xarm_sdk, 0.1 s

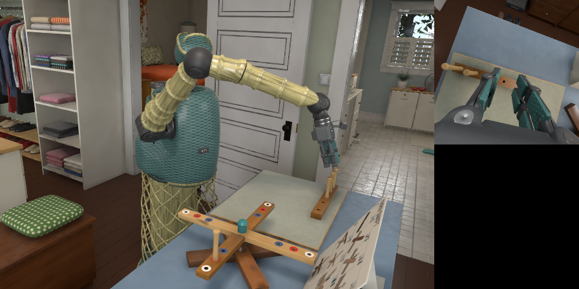R 754 243 213, 31 16 -94, 48 -88 1, 34. Base. Camera 1556 -833 669, -79 53 -31, 54 84 5
arm.set_servo_cartesian([753.6, 243.5, 213.2, 179.6, -20.4, 28.6])
arm.set_gripper_position(260)
base.move(0.0, 0.0, 0.0)

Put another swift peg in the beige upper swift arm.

arm.set_servo_cartesian([743.0, 280.5, 192.6, 179.8, -20.6, 28.6])
base.move(0.0, -0.1, 0.0)
